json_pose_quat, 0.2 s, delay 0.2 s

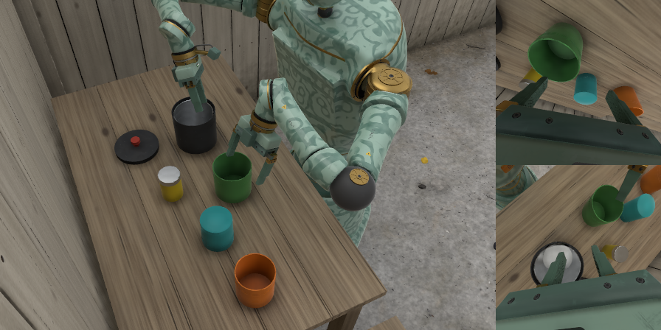R 437 -97 193, -2 41 -91, 60 74 32, 49. L 439 135 157, 41 3 -91, -11 99 -2, 110. Base. Camera 866 805 1090, -35 -54 -76, -84 55 0
{"right": {"position": [0.437, -0.097, 0.193], "rotation": [0.075, -0.306, -0.929, -0.195], "gripper": 0.049}, "left": {"position": [0.439, 0.135, 0.157], "rotation": [0.210, -0.055, 0.976, 0.003], "gripper": 0.110}, "base": [0.000, 0.000, 0.000]}

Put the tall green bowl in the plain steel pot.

{"right": {"position": [0.440, -0.010, 0.165], "rotation": [0.039, -0.304, -0.947, -0.098]}, "left": {"position": [0.485, 0.226, 0.173], "rotation": [0.126, -0.153, 0.980, 0.003]}}
